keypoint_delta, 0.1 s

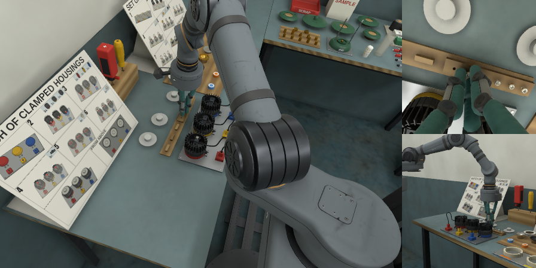R 6 690 655, -1 100 0, -69 -1 72, 7. Base. Camera 1521, 8 78 62, 99 -10 0

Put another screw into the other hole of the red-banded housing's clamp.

R500493500497500503503500497 B500500500
